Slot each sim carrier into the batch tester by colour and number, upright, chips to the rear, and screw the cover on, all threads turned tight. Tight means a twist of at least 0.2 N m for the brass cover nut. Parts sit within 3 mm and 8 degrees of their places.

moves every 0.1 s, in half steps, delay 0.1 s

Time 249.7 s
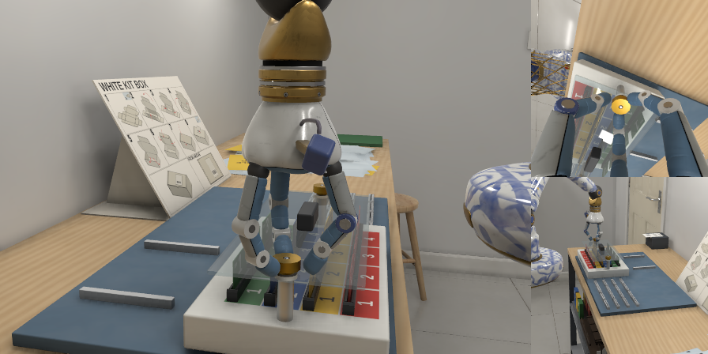C513 R505546364499600501402499522028t500477645i519511645m481510646e572441385

R502498501500390500500
R502498501500390500500i498498500
R500498500500388500500
R500498500500388500500
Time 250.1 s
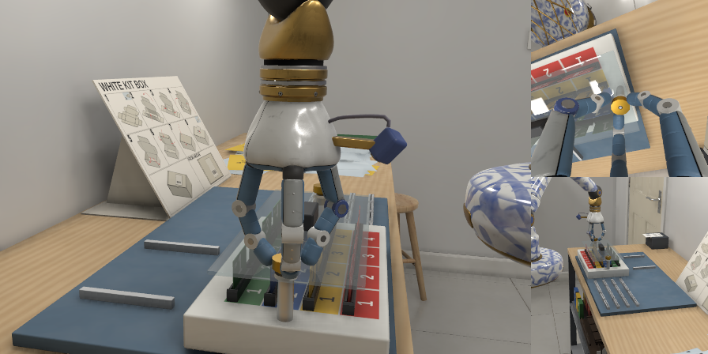C513 R505546364499600501419500441028t500478645i518510645m480510646e569439391

R500500500500390500500i498499499
R500500500499390498500i499500499
R500498500501388498500m502500499
R499498502500390500500i500501500e487498521
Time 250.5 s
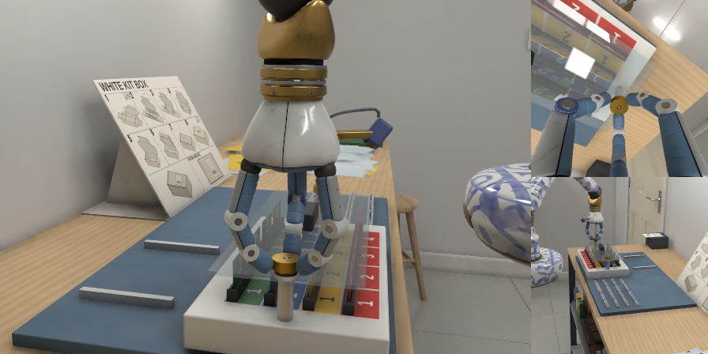C513 R505546364500600501492501400027t500478645i517510645m480510646e565439397

R500498500500390500500
R500498500500390500500m501500500
R499498502498388499500i501500500
R500500500498392499500
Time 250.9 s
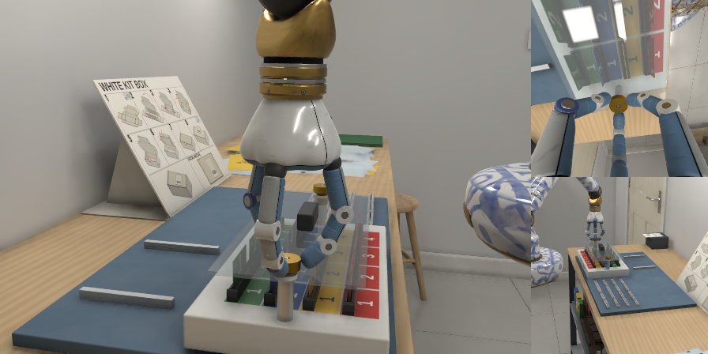C513 R505546364499600502569502428027t500477645i517511645m481510645e562438403

R500500500500414500500
R500500500500438500500
R500500500500466500500
hold
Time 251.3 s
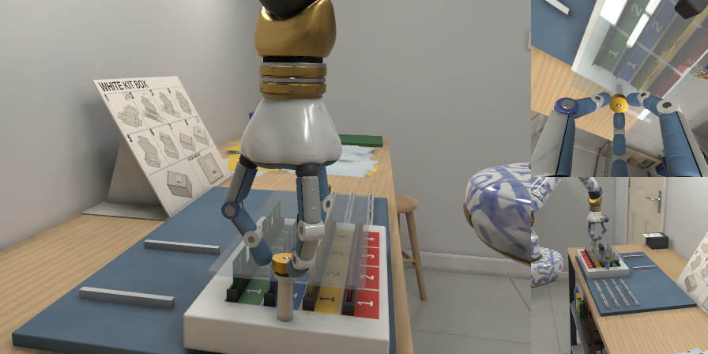C513 R505546364499600501599501487027t500477645i518510645m481510646e559439408

hold
Rt500500501i501500502m501500501
Rt500502501i499499502m503499501
Rt500503501
R500500500500504500500t500504500i496498500m503498500
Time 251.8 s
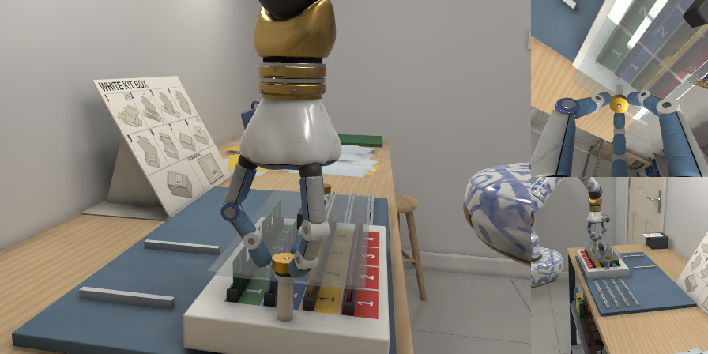C513 R505546364499600501600501491027t500478646i518511646m482510646e559439408

R500500500500524500500t500501500i498499499m502499499
R502502501500548500500t500506497i491495495m509495495e511498483
R502502501500574500500t500511494i484491491m516490491
R500500500500596500500t500515492i481489489m519487488
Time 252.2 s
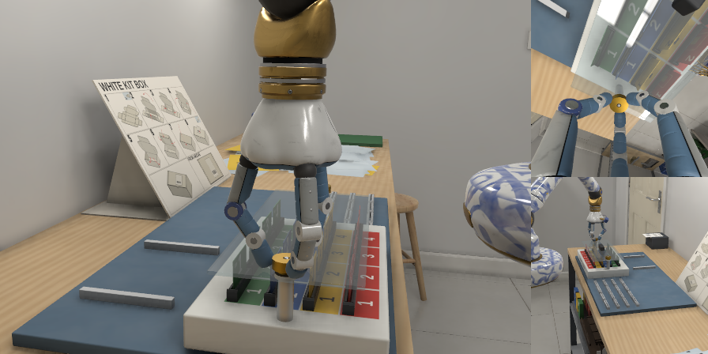C513 R505546364499600501596501473023t500480647i517509646m484510646e560439406

R499500502500606500500t500515493i482490490
R499500502500608500500
R501500502500608500500
R501500502500608500500m518487489
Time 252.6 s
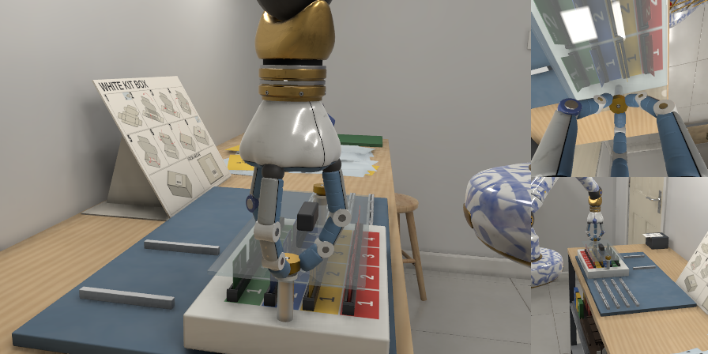C513 R505546364499600501549501413021t500481646i515509645m485510646e563439401

R501500502502608501500e516502467
R501500502502608499500
R503502503501610498500
R503502503500608500500
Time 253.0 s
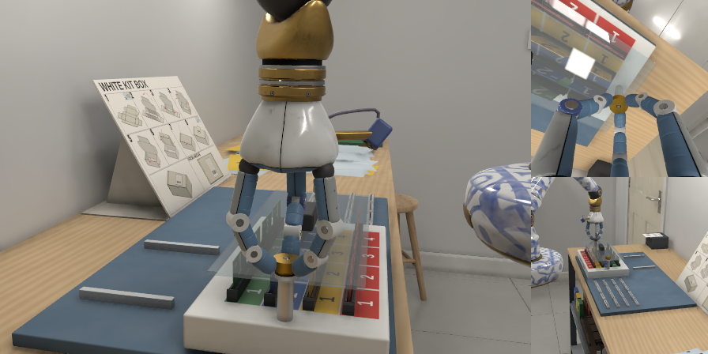C513 R505546364499600501469501405021t500481646i514509645m485510646e566439395

R503502503500608500500
R503502503501608498500e516508467
R503504503501608498500i484488490m517485488
R506504502502608501500
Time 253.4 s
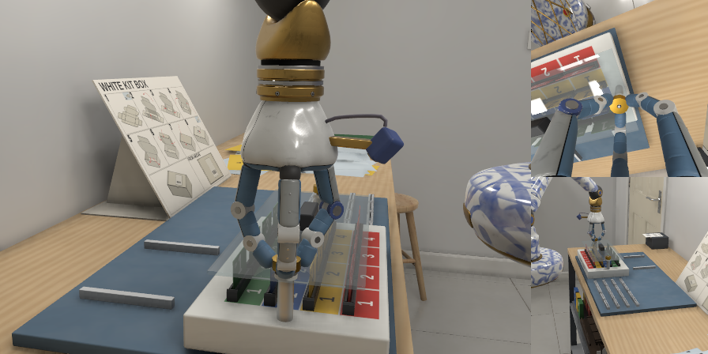C513 R504546364499600501409500459021t500481645i515510646m485510646e569440389

R506504502502608499500
R506504502501608498500
R506504502500608500500
R506504502502604499500
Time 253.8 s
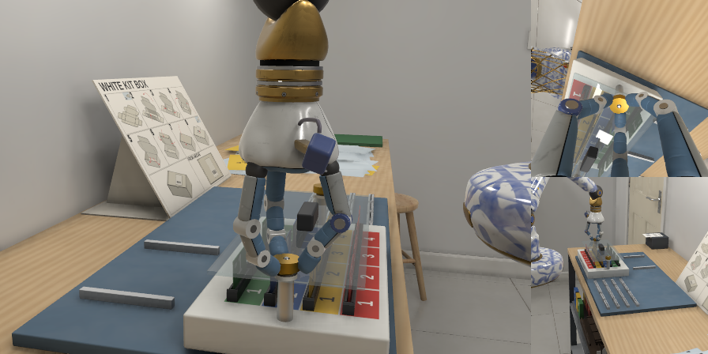C513 R504546364499600501408499539020t500481645i515509646m485510645e573442384

R504504499502584499500m515485489e512516472
R504504499500560500500
R504506499500532500500
R504504499501510498500i481490490m514484490
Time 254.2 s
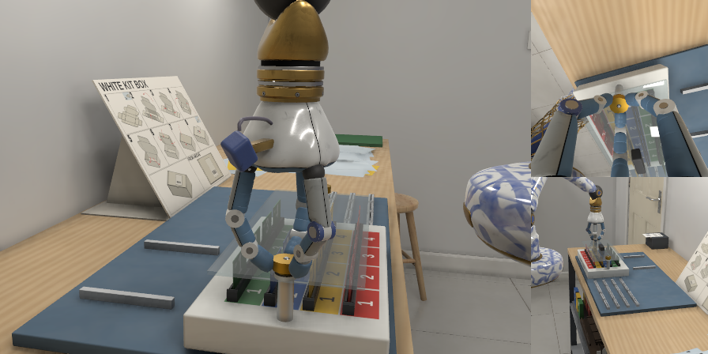C513 R504545364499600501446498584021t500481646i516508646m486510645e575444379

R504504499501502498500
hold
R504504499500502500500
R504506499501514498500
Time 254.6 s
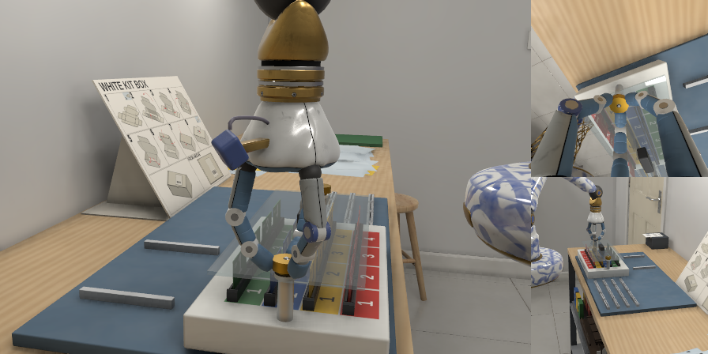C513 R505545365499600501454499589021t500481646i516508646m486510645e575444379

R504506499501530498500t500515493i481491490m513483490
R502506499501548498500
R502506499501562498500
R502506499501556498500
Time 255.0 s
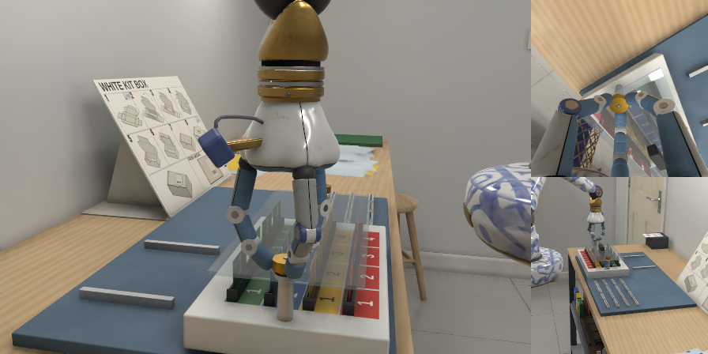C513 R505545364499600501476499597021t500481646i516508646m486510645e576445377

R502506499502540501500i480493490m512481490
R502506501502522501500
hold
hold
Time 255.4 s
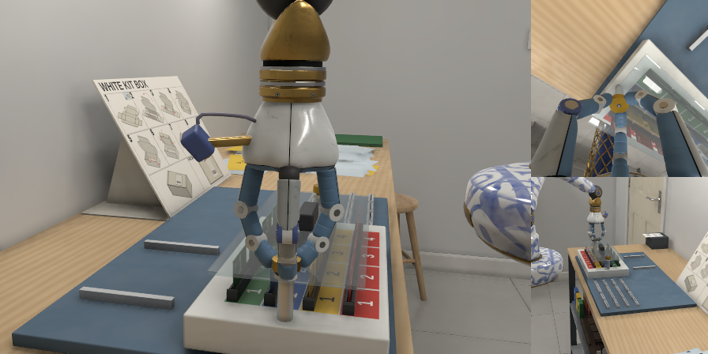C513 R505545364499600501506499600021t500480646i517507646m486510645e577447375

R502506501501512498500t500518490i476493487m514479487
R500506500501528498500t500520489i474492485m517477485e503512489
R500506500501544498500i473492485
R500506500500552500500m517477485
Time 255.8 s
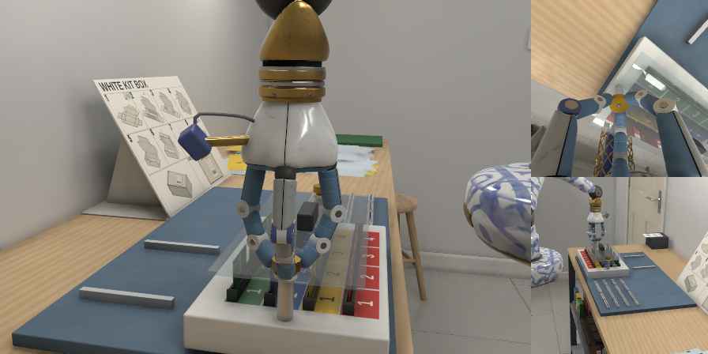C513 R505545364499600501517499599021t500480645i517507646m486510645e578448374

R499506502500546500500i471492484m518484486
R499506504501536498500m519487487
R499506504501520498500
hold
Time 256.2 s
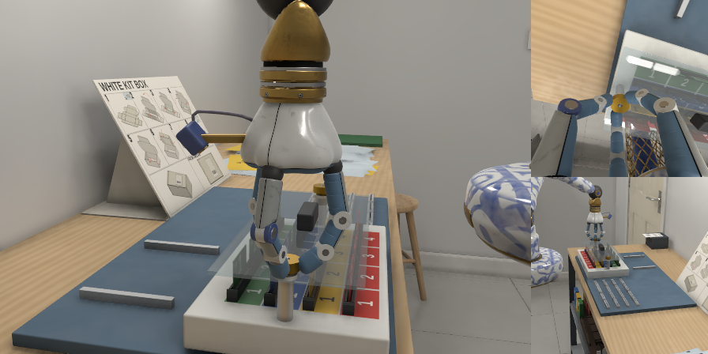C513 R505545364499600501547500588020t500481645i519506646m485504645e579449372

Ri469494483m519487487
hold
Rt500514493i477492488m515490491
R499504504t500505498i491498497m505496497
Rt500499500i500500501m499500500
R498504506t500499500i500501500
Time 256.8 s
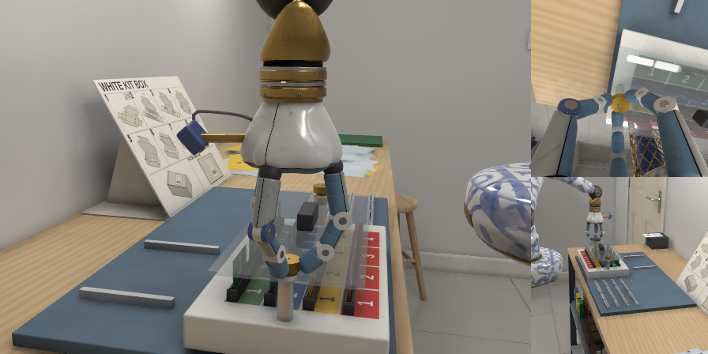C513 R505545364499600501549500587022t500481645i520505646m485505645e579449372

Rt500499500i501502500m499500500
Rt500499500i502502500m499501500
Rt500495500i506505500m494504500
Rt500487500i512510500m487511500
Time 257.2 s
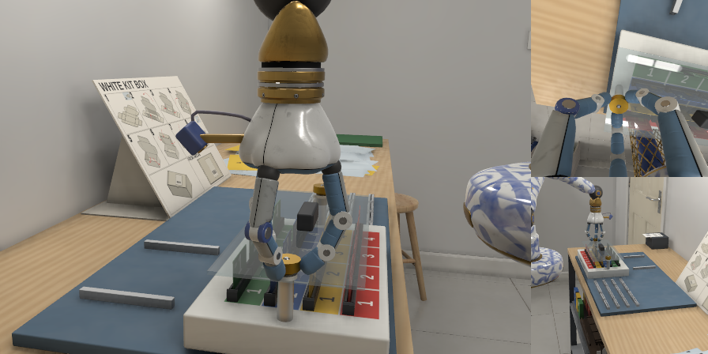C513 R505546364499600501550500587026t500478646i520506646m482506645e578449372

Rt500481500i517515500m485513501
Rt500488500i516515500m489510501
Rt500496501i513513501
Rm497503501
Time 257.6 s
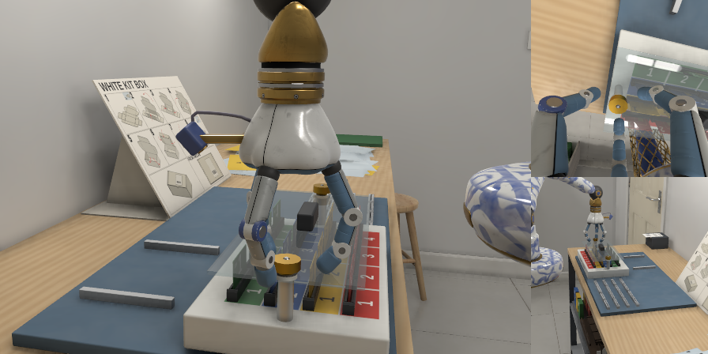C513 R505546364499600501550500587061t500461646i535520645m469517646e578449372

Rm497502501
Ri502503501m498502501
R500502500500500500500i501501501
Ri499500501
R502498501i498498501
R502486501i497497501
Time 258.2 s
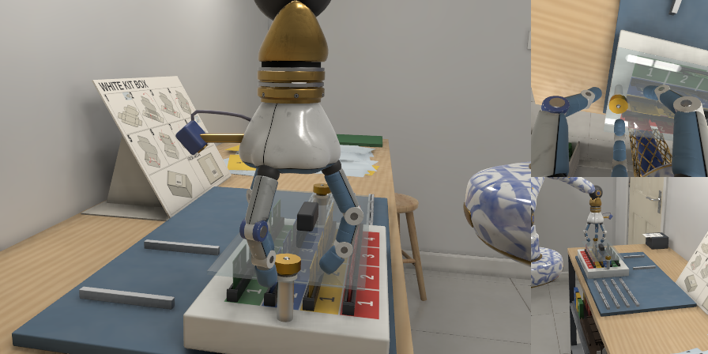C513 R505545364499600501550499587065t500462647i539524646m467519647e578449372

R500472500i496496501
R506446502i496496500m501499500
R515426507
R538422513e545454516
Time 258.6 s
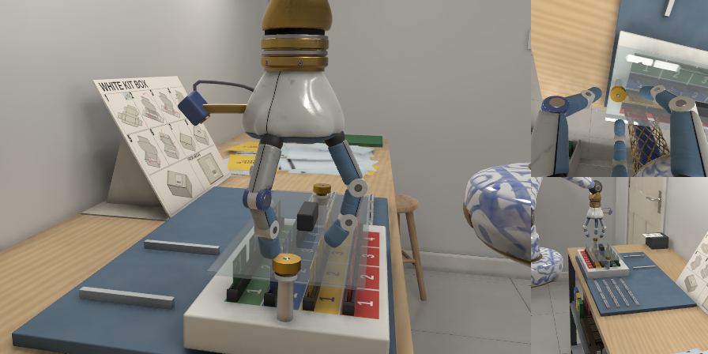C513 R506537365499600501550500587062t500462647i535520647m466520647e581446374

R556428521
R568440525501500498500
R568452525
R551468519
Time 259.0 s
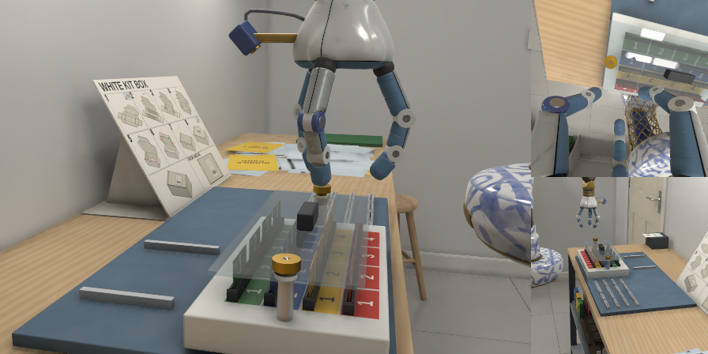C513 R518522369499600500550500586060t500463647i534519647m467519647e593434379

R532480512
R515492507
hold
hold
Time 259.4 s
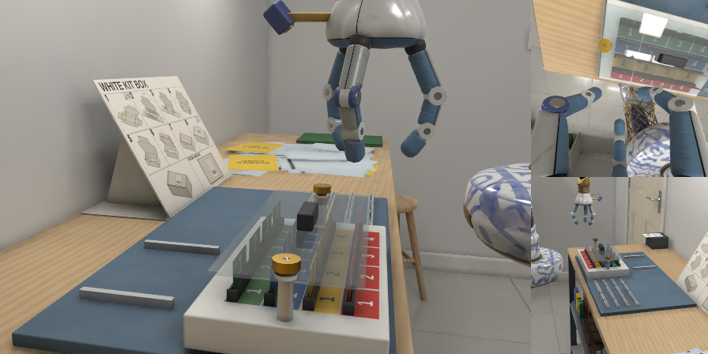C513 R524518372500600500550500586060t500463647i534519647m467519647e600428384

R500500500
hold
hold
hold
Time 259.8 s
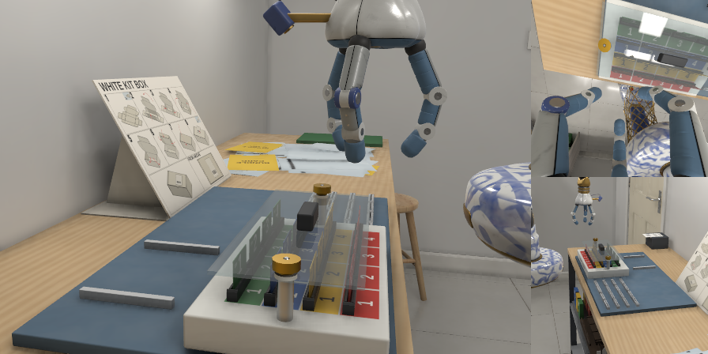C513 R524518372500600501550500586060t500463647i534519647m467519647e600428384

hold
hold
hold
hold
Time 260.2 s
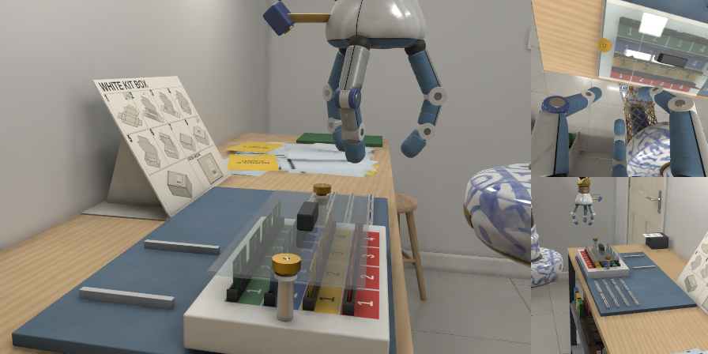C513 R524518372500600501550500586060t500463647i534519647m467519647e600428384

done
